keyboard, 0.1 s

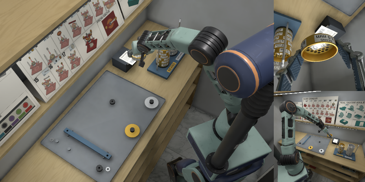R 8 993 969, -12 83 55, -98 0 -21, 78. Base. Camera 1252, 0 81 59, 100 0 0

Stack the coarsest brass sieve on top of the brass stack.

> d18 r10 w13 e2 x6
